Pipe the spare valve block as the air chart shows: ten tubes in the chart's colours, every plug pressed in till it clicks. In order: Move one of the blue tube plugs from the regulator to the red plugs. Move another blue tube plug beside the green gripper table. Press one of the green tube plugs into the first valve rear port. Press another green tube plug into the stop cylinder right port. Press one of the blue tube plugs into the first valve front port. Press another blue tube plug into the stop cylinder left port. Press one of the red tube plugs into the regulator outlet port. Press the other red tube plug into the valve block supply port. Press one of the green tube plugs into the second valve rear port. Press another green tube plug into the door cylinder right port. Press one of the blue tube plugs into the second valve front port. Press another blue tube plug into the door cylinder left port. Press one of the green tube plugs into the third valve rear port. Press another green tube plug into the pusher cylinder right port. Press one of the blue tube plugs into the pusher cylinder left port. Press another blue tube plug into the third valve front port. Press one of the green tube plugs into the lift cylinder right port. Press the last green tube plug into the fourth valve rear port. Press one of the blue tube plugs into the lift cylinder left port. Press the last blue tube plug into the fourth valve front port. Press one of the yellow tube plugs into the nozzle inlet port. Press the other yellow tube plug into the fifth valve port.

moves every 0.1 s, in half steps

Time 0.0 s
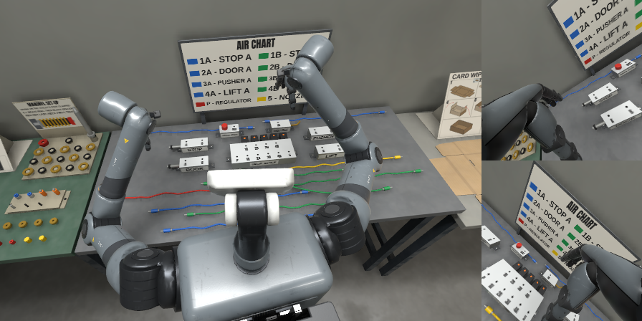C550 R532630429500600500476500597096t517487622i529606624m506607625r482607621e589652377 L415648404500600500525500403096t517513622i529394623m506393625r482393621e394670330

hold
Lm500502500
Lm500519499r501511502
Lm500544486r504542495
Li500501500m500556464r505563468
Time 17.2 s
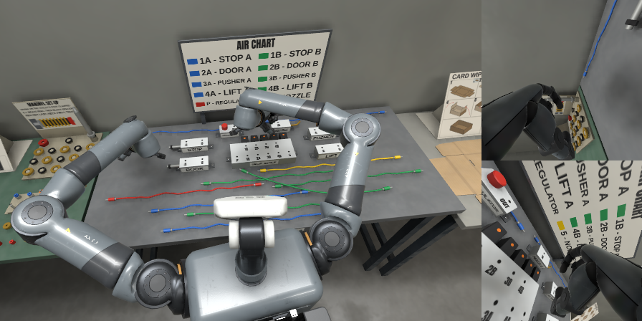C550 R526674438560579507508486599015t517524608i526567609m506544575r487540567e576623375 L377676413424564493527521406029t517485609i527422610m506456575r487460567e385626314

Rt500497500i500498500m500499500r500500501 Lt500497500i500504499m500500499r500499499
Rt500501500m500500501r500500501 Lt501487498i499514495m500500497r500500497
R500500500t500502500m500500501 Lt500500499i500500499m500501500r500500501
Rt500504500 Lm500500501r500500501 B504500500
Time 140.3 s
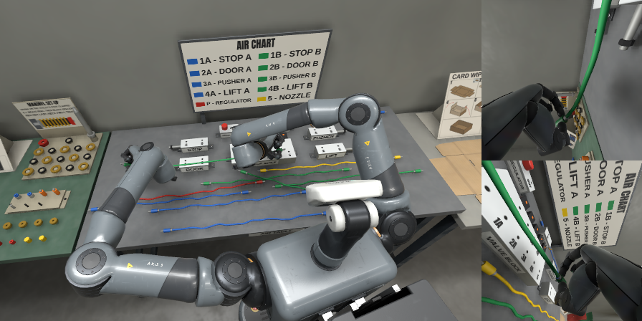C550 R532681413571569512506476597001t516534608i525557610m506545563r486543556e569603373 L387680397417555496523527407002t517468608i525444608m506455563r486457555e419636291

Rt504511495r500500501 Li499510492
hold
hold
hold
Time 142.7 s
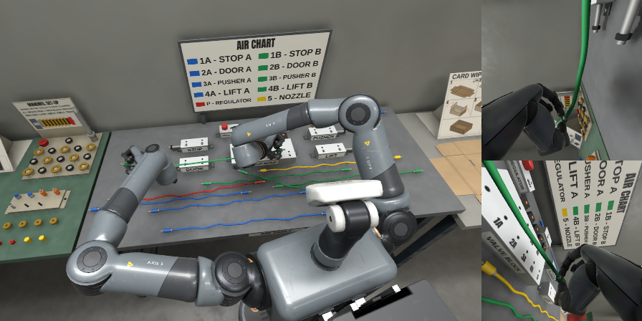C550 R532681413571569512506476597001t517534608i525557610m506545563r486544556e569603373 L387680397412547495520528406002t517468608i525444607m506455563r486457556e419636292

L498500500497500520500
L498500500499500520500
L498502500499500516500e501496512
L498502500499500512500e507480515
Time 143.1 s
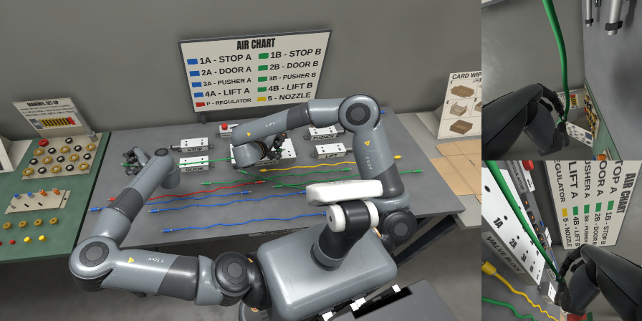C550 R532681413571569512506476597001t517534608i525557610m506545563r486544556e569603374 L386680397407536495517529406002t517468608i525444608m506455563r486457556e419637294

Rm500500501 L496498500499500510500
Rt504512495i499487491 L496496498
hold
Rt504511495i499488491
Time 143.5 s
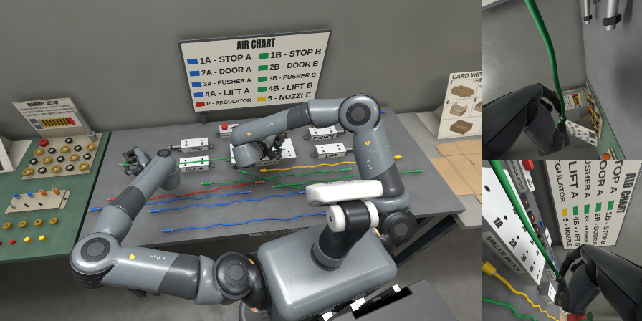C550 R532681413571569512506476597001t517534608i525557610m506545564r486544556e569603373 L386680397406533495516530406002t517468608i525444608m506455563r486457556e419635295

Lt503488495i499511494
hold
Ri499488492 Li499510494
Lt503487494i499512493
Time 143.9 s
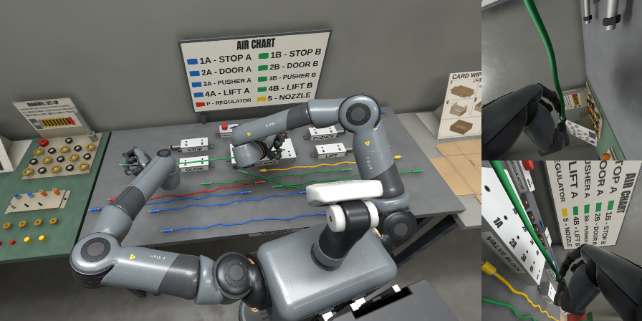C550 R532681413571569512506476597001t517533608i525557609m506545564r486544556e569603373 L386680397406533494516529406002t517468608i525444608m506455563r486457556e419635295

Lt503489495i499510494
hold
hold
Lt503488494i499511493
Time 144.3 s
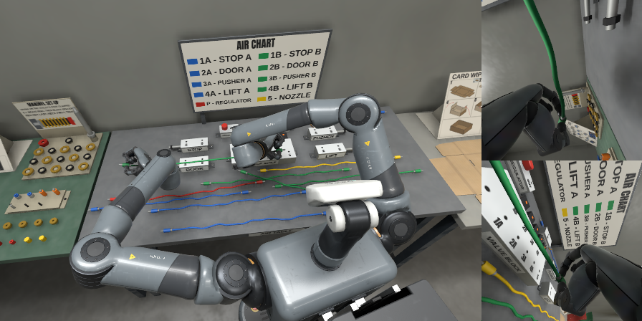C550 R532681413571569512506476597001t517533608i525557609m506545564r486544556e569603373 L386680397406533494516529406002t517468608i525444608m506455563r486457556e419635295

Lt503489495i499510494
hold
Lt503488494i499511493
Lt503489495i499510494
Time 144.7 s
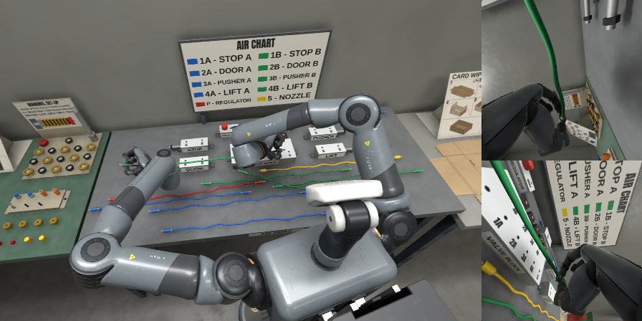C550 R532681413571569512506476597001t518533608i525557609m506545564r486544556e569603373 L386680397406533494516529406002t517468608i525444608m506455563r486457556e419635295

hold
Lt503488494
Lt503489495
hold
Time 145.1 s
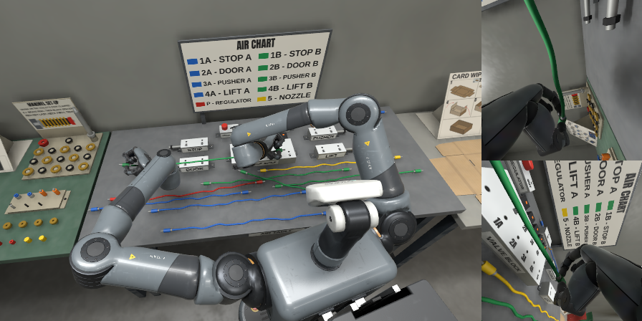C550 R532681413571569512506476597001t518533608i525557609m506545564r486544556e569603373 L386680397406533494516529406002t517468608i525444608m506455563r486457556e419635295

Lt503488494
Lt503489495
hold
Lt503488494
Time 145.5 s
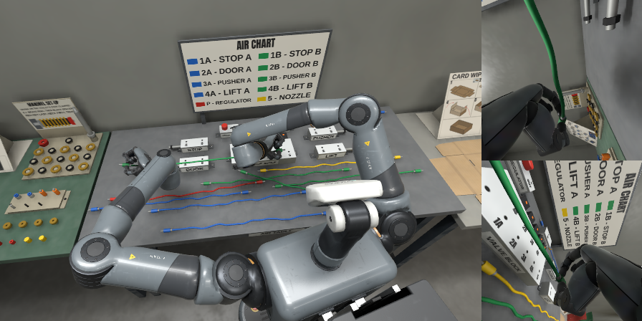C550 R532681413571569512506476597002t518533608i525557609m506545564r486544556e569603373 L386680397406533494516529406002t517468608i525444608m506455563r486457556e419635295

Lt503489495
hold
Rt502511495
hold
hold
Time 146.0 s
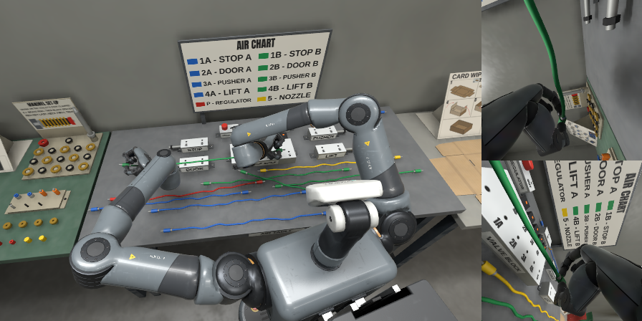C550 R532681413571569512506476597001t517533608i525557609m506545564r486544556e569603373 L386680397406533494516529406002t517468608i525444608m506455563r486457556e419635295

hold
hold
hold
hold
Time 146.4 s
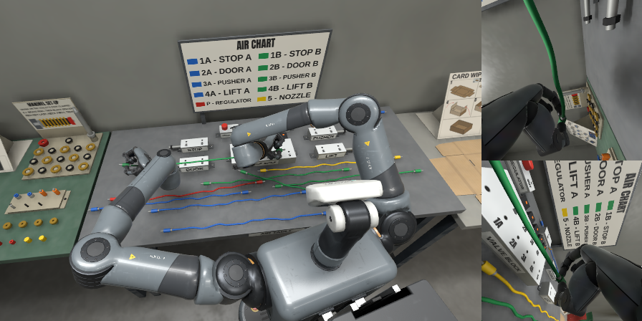C550 R532681413571569512506476597001t517533608i525557609m506545564r486544556e569603373 L386680397406533494516529406002t517468608i525444608m506455563r486457556e419635295

hold
hold
hold
hold
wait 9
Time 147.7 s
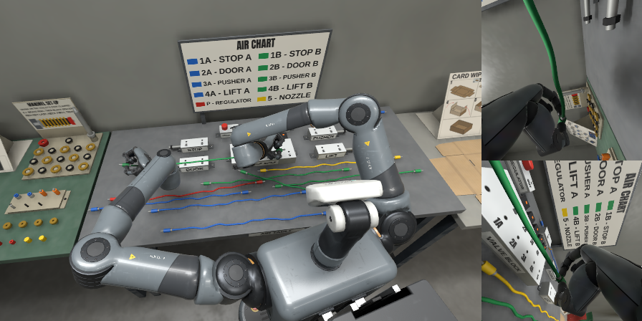C550 R532681413571569512506476597001t517533608i525557609m506545564r486544556e569603373 L386680397406533494516529406002t517468608i525444608m506455563r486457556e419635295

R502500500500500502500 L498500500501498490500i499509495
R502500500500500506500 L498500500503496480500
R502500500499500514500 L500498500504498476500t503487494i499510494
R502500500499500520500 L498496500502502472500t504485492i499512492
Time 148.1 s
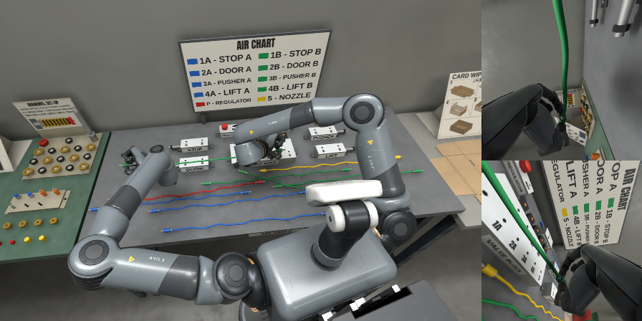C550 R532681413566574512508477597001t517533608i525557609m506545564r486544556e571603374 L386680397411546494521528406002t516468608i525444608m506455563r486457556e419634294

R502498500498500526500t503512495i499487492e540486501 L498498500503504462500t504483491i499514491
R502498498498498532500t503511495i499488492 L498498500505502452500t505481489i499516489
R502500498495500536500t503512495i499487492 L500498498508500444500t506479488i499518488
R502502500495500540500t503511495i499488492 L502498498506500440500t506477486i498520485
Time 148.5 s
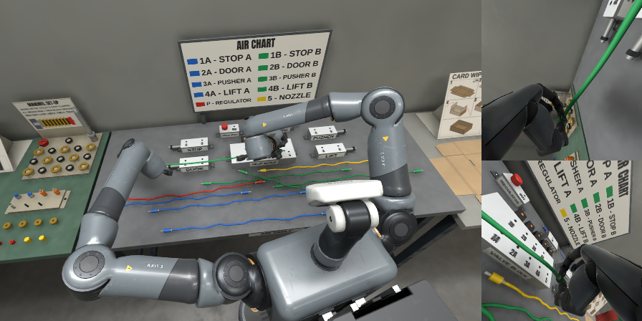C550 R531682413546588510513482598001t516534608i525557609m506545564r486544556e582601375 L386681397433574497530523407001t515467607i525444609m506455563r486457556e420633289

R500500502495500544500 L506498500506500440500
R498500500495500546500 L512500503508500442500t507477487i498522484
R494502500494500550500 L518500503508500442500
R492502499494500554500 L526500504508500440500
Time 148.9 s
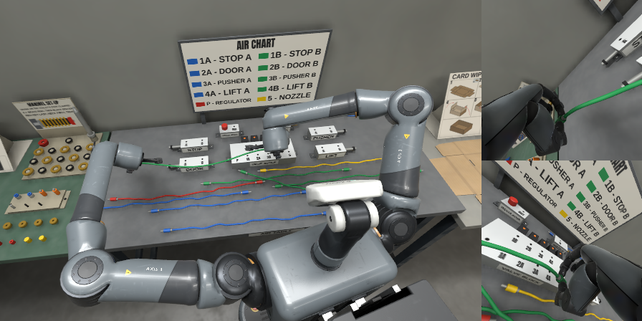C550 R529683412512599507517491598001t516534607i525557609m506545564r486544556e598602376 L390682397470595501537513408000t514465607i525444609m506455563r486457556e420634286

R488500497494500558500e585520496 L540500505511494437500
R484502497494502558500t504512495i499487491e577522494 L552500504511490435500
R480502495498504556500 L562502503510494443500
R478504492500508554500t504514494i499485490 L570504501512498451500e501500484
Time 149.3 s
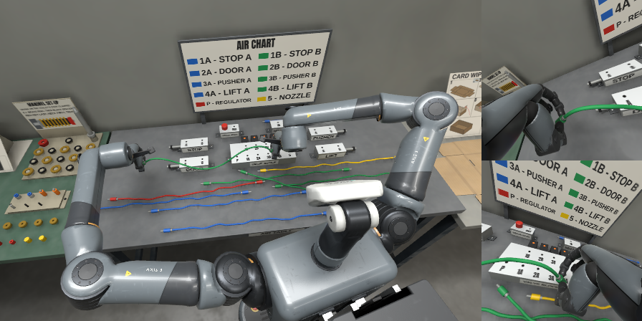C550 R524683411471596504520502598001t516534607i525557609m506545564r486544556e615607375 L404682399513599509545502411000t514465607i525444610m506455563r486457556e419636285

R479504488504516552500 L578504500515490453500
R481504485506524551500t504511496i499488492m500500499 L583502496517480453500t509478487i498522482
R481504481506528549500 L585506492517472455500
R481504481507532545500 L587506492517468457500t509479488i498521483
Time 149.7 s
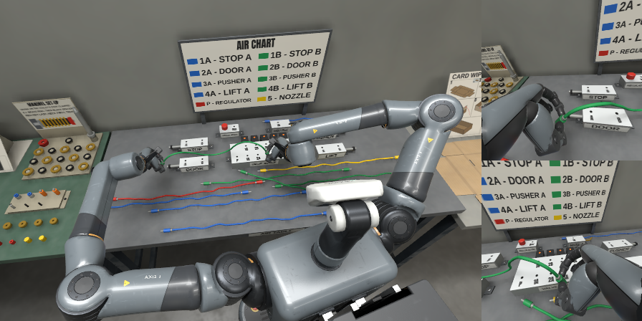C550 R518684408440578515535509593001t516534608i525557609m506545563r486544556e619609376 L422683398541588526559496419000t514465607i525444610m506455563r486457556e420636279

R483504485505536540500 L586506496515466459500t509483492i499517487m500500499r500500499
R483504491503536538500t504512495i499487491m500500501 L580504504511466463500t508487494i499514490
R482504503502530530500t504514493i499485489 L565504523508472471500t508488495i499513491
R485504519500524522500t504517492i499483488e461500513 L549504544506478478500t507486493i499515489
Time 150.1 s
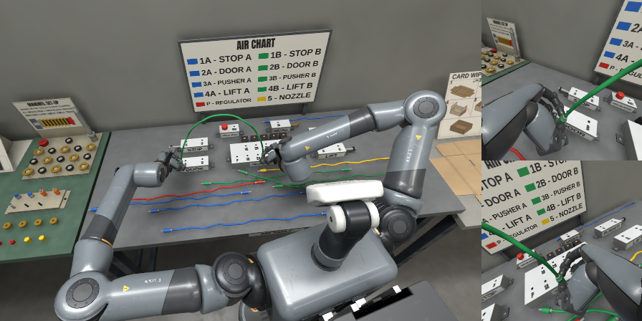C550 R514684408428561533553518583001t516534608i525557609m506545563r486544556e610609379 L438683402553573543573486433001t516467608i525444610m506455562r486457555e421636276

R489506539501516514500t504513494i499486490m500500499r500500499 L527506566501486486500t506489495i499512491
R492504554501508508500t504511496i499488492m500500499 L508504585501492492500m500500501r500500501e494492586
R494504562 L497504596t506487494i499513491
R493504568 L493502602t506484492i499515489
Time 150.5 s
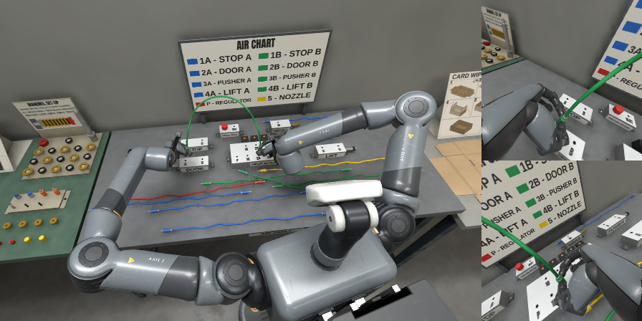C550 R512685420427557537556520580001t516534608i525557609m506545563r486543556e608611382 L440684420555570546575482437001t517467608i525444609m506455563r486457556e419635293

R491506566498500498500 L493508600500500502500t506482491i499517488
R486510559498500496500t504512495i499487491m500500501r500499501 L497510592t506480489i499518485
R476516550497500492500t504511495e465506513 L506516579500500502500t507478488i499520484
R469522542495500488500t504513494i499486490 L517522565500498504500t507476486i498522482
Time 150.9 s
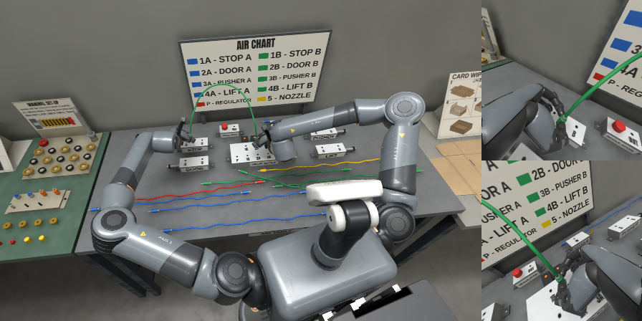C550 R508688432430561536557520579001t517534608i525557609m506545563r486543556e604613385 L441687439555570545575482437001t516467608i525444609m506455563r486457556e421638313

R463524533493500483500t504512495i499487491 L526528550498498506500
R462526523493500481500t504514493i499485489 L531528536
R465522515493500483500t504512495i499487491m500500499r500501500 L528524526498500504500t508478488i499521483
R471518510493500485500 L523518518498500504500t508482491i499518486m500500499r500500499
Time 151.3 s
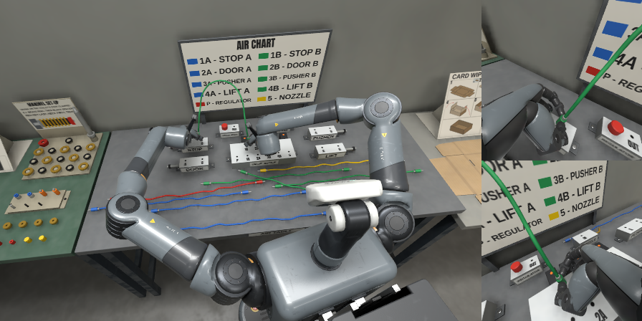C550 R500693437438572532560516578001t517534608i525557609m506545563r486543556e592616388 L447693447553573544576483437000t516466608i525444609m506455563r486457556e425639323

R483510507t504513494i499486490 L515512509t507487494i499514490m500500498
R492504503498500496500 L508506505t506489495i499512491m500500499
Rt503511495i499488492 L504502502500498502500t506489495
R498502500 Lm500500501r500500501
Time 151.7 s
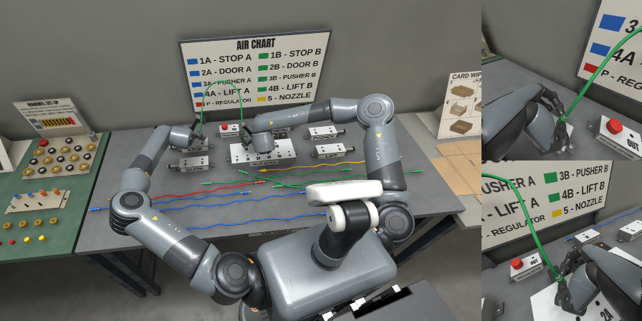C550 R499695438441574531560515578001t516534608i525557609m506545563r486543556e588617389 L449694448551574544577484438001t517467608i525444609m506455562r486457555e427639326

hold
R500500500m500500501
hold
hold
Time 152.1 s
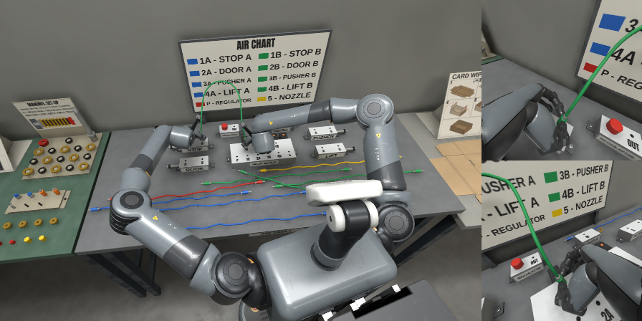C550 R499695438441574531560516578001t516534608i525557609m506545563r486543556e588618389 L449694448551574544577484438002t518468608i525444609m506455563r486457556e427639326

hold
R500500500500500498500
hold
hold
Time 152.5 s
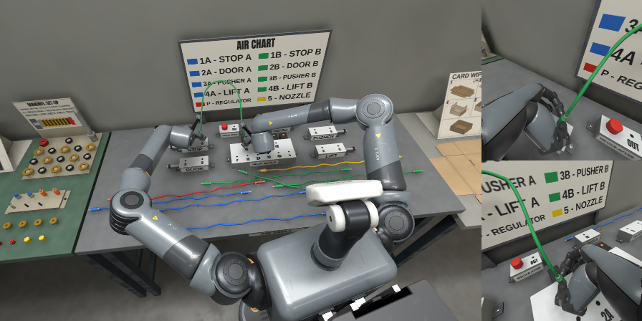C550 R499695438441575531561515578001t516534608i525557609m506545564r486543556e588618389 L449694448551574544577484438002t518468608i525444609m506455563r486457556e427639326

R498500500 L504500500502502502500
R496502502498500500500 L508500505506502506500
R494502502498500498500 L510502507507500509500
R492504503498498498500 L510504507509500509500
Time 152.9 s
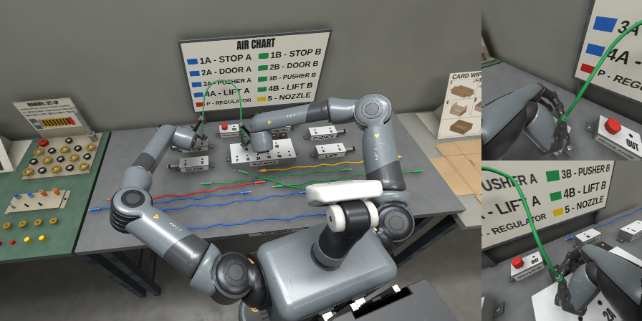C550 R497695438442575530561515578001t516534608i525557609m506545564r486543556e587618389 L450695449548574547577490437002t518468608i525444608m506455563r486457556e428638327

R494504502 L506504504506500506500
R498504500 L502504502
R500504500 L500504500
R500504500 L500504498
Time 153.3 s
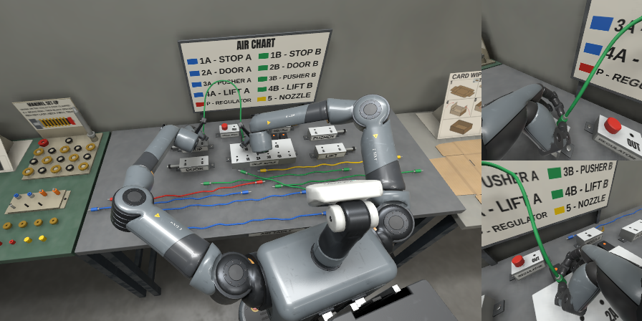C550 R497696439442576530560515578001t516534608i525557609m506545564r486543556e586619390 L450696450547574548577492437002t518468609i525445608m506455563r486457556e428637327

R500504500 L500504500
L500504500t502487494i499511493m500500501
R500504500 L500504500
hold
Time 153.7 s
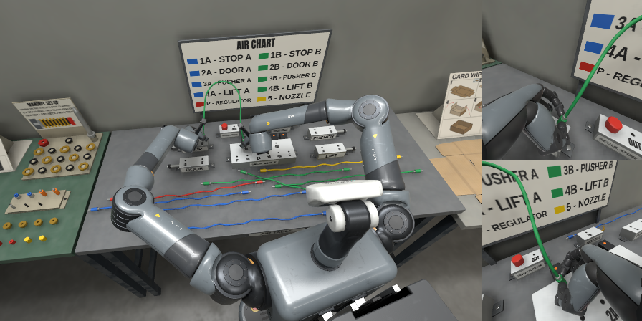C550 R497697439442576530560515578001t516534608i525557609m506545564r486543556e586619390 L450697450547574548577492437001t517467608i525445608m506455563r486457556e428638328

R500504500 L500504500
hold
L500502498
R500502498
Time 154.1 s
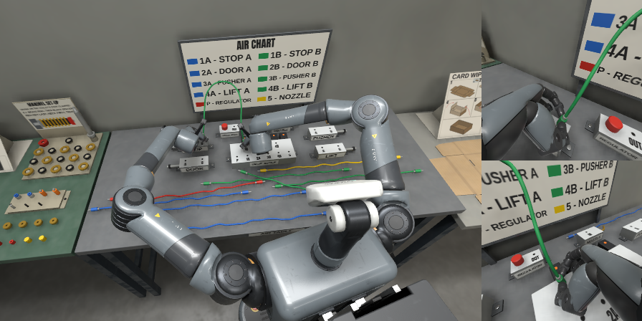C550 R497698439442576530560515578001t516534608i525557609m506545564r486543556e586619390 L450697450547574548577492437001t517467608i525444608m506455563r486457556e428638328

L500502500
hold
Rt505513494i499486490 Lt504487494
Lt504486494
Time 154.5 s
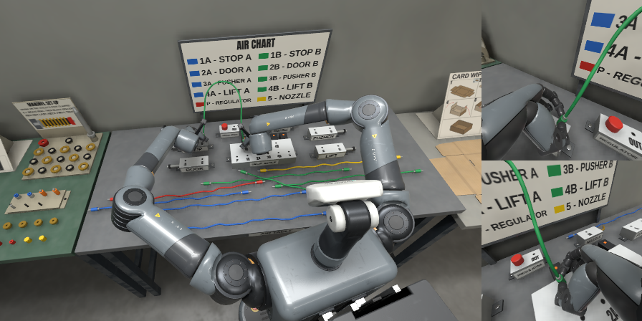C550 R497698439442576530560515578001t516534608i525557609m506545564r486543556e586619390 L450697450547574548577492437001t517467608i525444608m506455563r486457556e428638328

Rt505516492i499484488 Lt504484492i499514491
Rt505518491i499482486 Lt505482490i499516489
Rt505520489i498480484 Lt505479489i499518488
Rt506522488i499478483 Lt505477487i498519486
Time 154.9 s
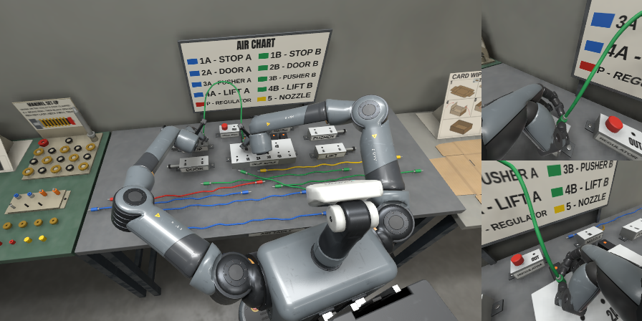C550 R497698439442576530560515578001t516534608i525557609m506545564r486543556e586619390 L450697450547574548577492437001t517467608i525444609m506455563r486457556e428638328

Rt506523487i498478482 Lt506475485i499521484
hold
hold
hold
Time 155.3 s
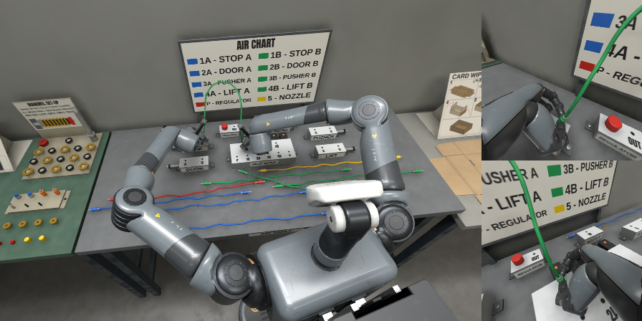C550 R497698439442576530560515578000t515534607i525557610m506545564r486543556e586619390 L451697450547574548577492437001t516467608i525444609m506455563r486457556e428638328

hold
hold
hold
hold
hold
